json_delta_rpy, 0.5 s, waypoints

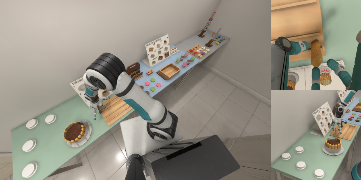R 424 385 88, 8 9 -99, 67 74 12, 50, tips 0 -35 147, 113 -37 129, 19 26 147, -19 26 147, -111 -36 131. Base. Camera 8 168 888, 51 -17 -84, -31 -95 0

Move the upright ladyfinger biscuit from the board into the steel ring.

{"arm": {"position": {"x": 2.8, "y": 2.6, "z": 1.5}, "rotation": {"roll": -4.8, "pitch": 4.3, "yaw": -0.2}, "grip": 0.19, "thumb": {"thumb_x": 0.0, "thumb_y": 11.6, "thumb_z": 0.0}, "index": {"index_x": 0.2, "index_y": -0.1, "index_z": 0.0}, "middle": {"middle_x": -5.4, "middle_y": -7.5, "middle_z": 0.1}, "ring": {"ring_x": 6.6, "ring_y": -9.0, "ring_z": 0.1}, "little": {"little_x": -1.7, "little_y": -0.6, "little_z": -1.7}}}
